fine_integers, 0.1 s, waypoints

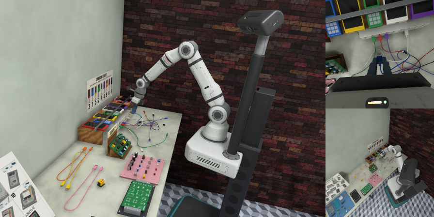R 625 49 949, 23 4 -97, 21 -98 1, 15. Base. Camera -156 1207 1549, 40 -84 -37, -87 -47 12
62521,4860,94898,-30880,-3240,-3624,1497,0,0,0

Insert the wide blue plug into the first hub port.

62232,8473,92428,-30616,-4534,-3538,18,42,1,7
